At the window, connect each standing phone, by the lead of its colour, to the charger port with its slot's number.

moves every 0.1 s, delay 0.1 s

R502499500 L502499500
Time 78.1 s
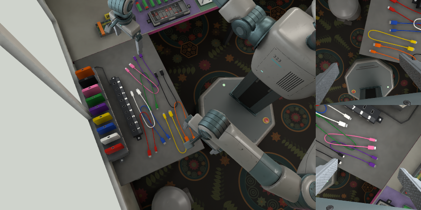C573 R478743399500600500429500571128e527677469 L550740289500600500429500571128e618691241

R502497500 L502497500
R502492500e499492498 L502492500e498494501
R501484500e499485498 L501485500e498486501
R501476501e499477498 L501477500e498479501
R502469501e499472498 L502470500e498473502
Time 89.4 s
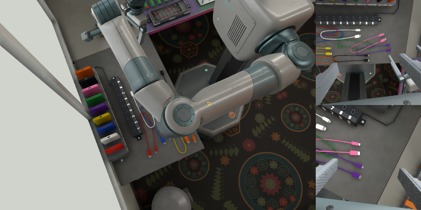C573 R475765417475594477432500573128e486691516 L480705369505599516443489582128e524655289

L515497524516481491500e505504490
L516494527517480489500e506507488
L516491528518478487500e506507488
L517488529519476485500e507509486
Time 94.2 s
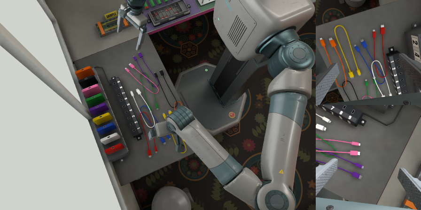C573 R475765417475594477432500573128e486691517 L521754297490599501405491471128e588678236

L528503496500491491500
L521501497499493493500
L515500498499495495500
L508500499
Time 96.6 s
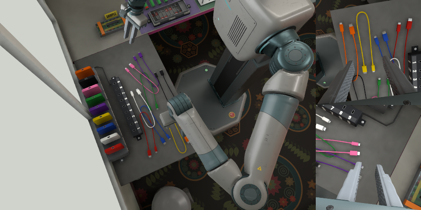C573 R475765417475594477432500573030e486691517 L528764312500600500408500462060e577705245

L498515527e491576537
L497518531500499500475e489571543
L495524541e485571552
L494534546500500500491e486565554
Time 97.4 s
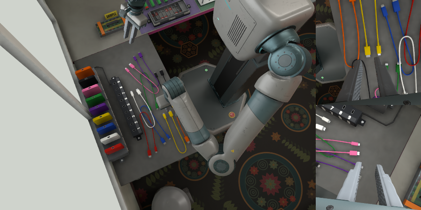C573 R475765417475594477432500573030e486691516 L525782334501600500408501461026e573743270

L501521501
hold
L501502500500500501500
hold
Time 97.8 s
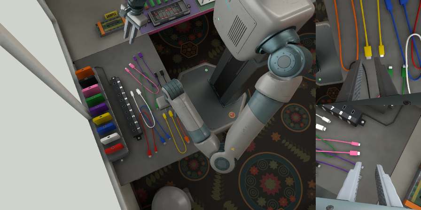C573 R475765417475594477432500573030e486691516 L525792335501600500408501461026e576747271

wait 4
L501499499
hold
hold
hold
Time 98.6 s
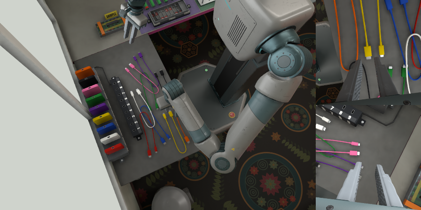C573 R475765417475594477432500573030e486691516 L525792335500600500408500461026e576747271

L501509499500501500500
L501518499500502500500
L502527498500502500500
L502529498500502501500
L502525498
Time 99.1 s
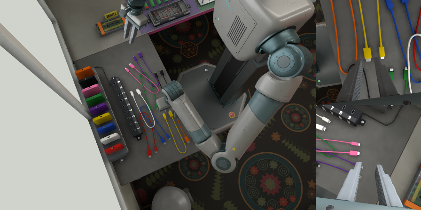C573 R475765417475594477432500573030e486691516 L525798335501600500407500463026e579749271

L502518499
L501510500
hold
hold
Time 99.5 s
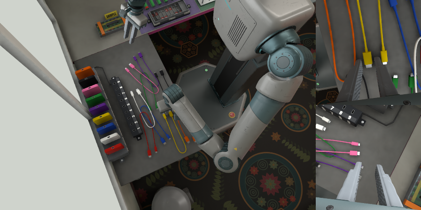C573 R475765417475594477432500573030e486691516 L525804335500600500407500464026e581750272

L501500500500500500474
hold
hold
hold
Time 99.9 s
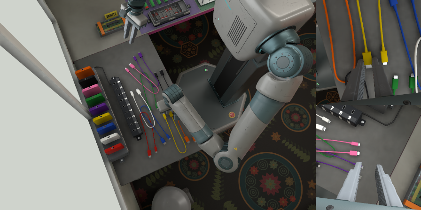C573 R475765417475594477432500573030e486691516 L525804335500600500407500463016e581750272

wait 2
L501487499
L501473499e490490495
L501459499500502500500e483485494
L501454498499505499500
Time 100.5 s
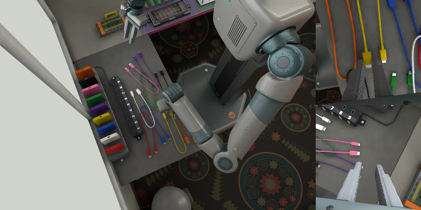C573 R475765417475594477432500573030e486691516 L525799335500600500407500464016e580749271

L501456496497511498500
L500461493495516498500e470471490
L499470491494521498500e468461484
L499477490493522498500e468452480
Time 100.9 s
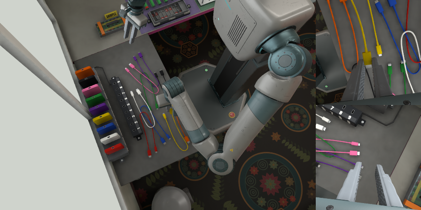C573 R475765417475594477432500573030e486691516 L525784333500600495402499479016e570739268

L500482490493523499500e470449480
L500483490493523499500e471446482
L499484490493523500500e475450485
L498484490493523500500e478452487
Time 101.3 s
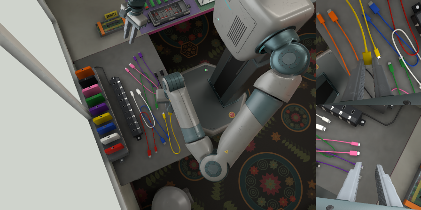C573 R475765417475594477432500573030e486691516 L524778330499599486400499506016e560722262

L498484490494523500500e482456490
L498484491494523501500e486464493
L498484491493523502500e489468493
L498484491493523502500e488463494
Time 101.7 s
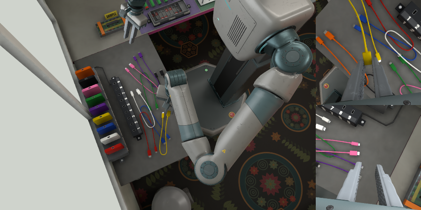C573 R475765417475594477432500573030e486691517 L523773326493598480405500532016e554709259

L497483491493523503500e491465493
L497483491494522503500e495471495
L497484492494522503500e499477493
L496484491494523504500
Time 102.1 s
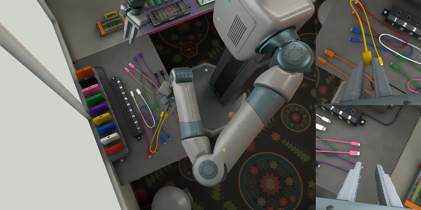C573 R475765417475594477432500573030e486691517 L521768324483596476417500556016e552699257

L494484491494523504500
L490483492495523505500
L484483492495523505500
L479483491495523506500
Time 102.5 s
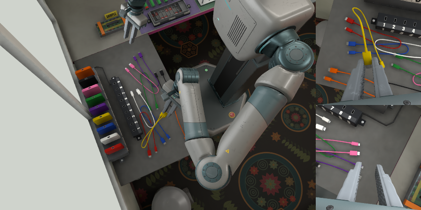C573 R475765417475594477432500573030e486691517 L518763321472593476435500576016e554693254

L476483491496523506500
L476483490496523507500
L478483490497523507500
L480483489497523507500
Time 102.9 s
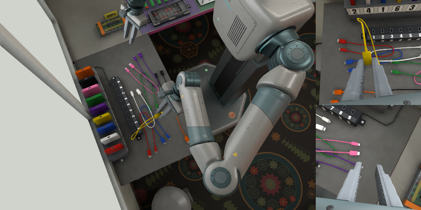C573 R475765417475594477432500573030e486691517 L511758318461590480455500589016e557688251

L483483488498523507500
L485483487498523507500
L488483487499523508500
L492483488499523508500
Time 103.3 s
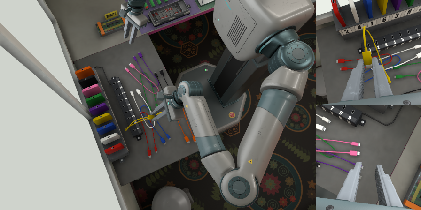C573 R475765417475594477432500573030e486691517 L504752314449586492483500599016e571682243

L496482489499523508500
R502499498500500500503 L501483490500523508500
R504500488499501500500 L505483492500523508500
R507502475499503500506 L509483494501523508500
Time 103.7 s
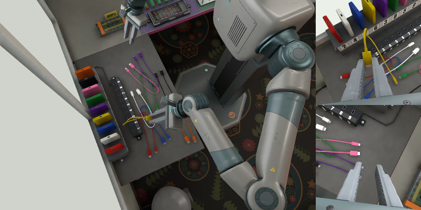C573 R475765416475594477432500573033e485691516 L503747311442581506510500599016e588679236

R512504460499505501500 L512482498502523507500
R518505449499507501504 L515483501502523507500
R524505443499508501500e466527423 L518483505503523507500
R530505443499508501504 L521483508503523507500
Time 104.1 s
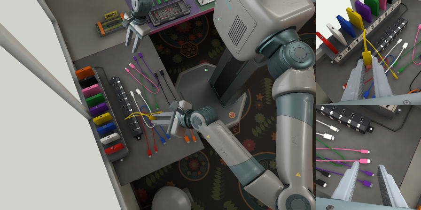C573 R479766403473594477436500577040e478696504 L507742310439577521533500594016e601676233

R535504445499508502500 L522482511503523507500
R539505448499508502503 L520482511503523506500
R541505449499508502500 L514482508504523506500
R540506450499508501504e499530411 L508483504504523506500
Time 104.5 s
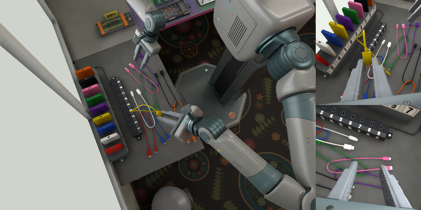C573 R491768382469593480445500583047e468710469 L514736313443571542559500581016e617673232

R537505449499508501500e503523413 L503483501505523506500
R535505448499508501504e503507413 L501482499505523506500
R533505446499508502500e502488411 L501481499505523505500
R532505446499507502504e505472409 L502479499506523505500
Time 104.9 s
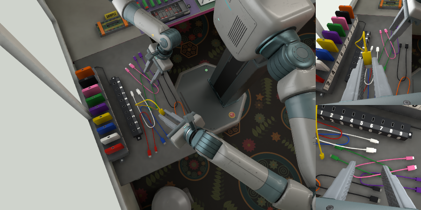C573 R503771364466592482453500588055e468714438 L515731312452565560578500563016e620672232

R532505446499507502500e510465410 L503471500506521504500
R532505446499508501503e518474417 L502462501505518504500
R532505446499508501500e524478422 L502454502503512503500
R531505448499508501500e528486431 L502451502
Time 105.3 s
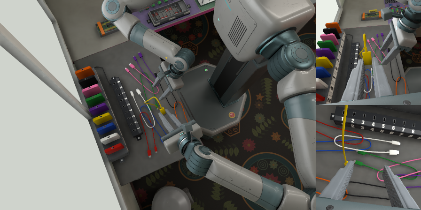C573 R513773345462591485461499592062e473705409 L515720312464559572589500545016e618672232

R527504456498506501500e527494446 L502454503
R522503466499505501500e523501461 L501460502501501500500
R514501479 L500473502
R507500490499501500503
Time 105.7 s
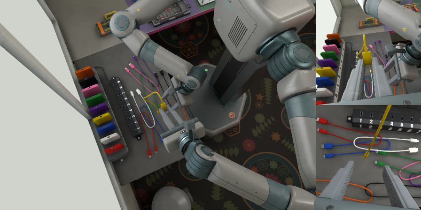C573 R520774333460591487467499594062e479703395 L515708312465558573590500543016e618669232

L500495502
R500499501
hold
hold
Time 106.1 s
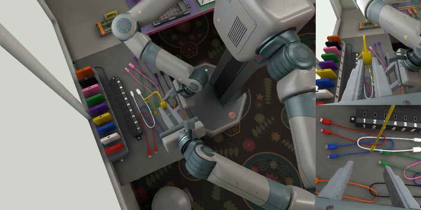C573 R521774331460591486467500595065e481704392 L515706312466558574591500542016e618668232

hold
hold
hold
L500499502
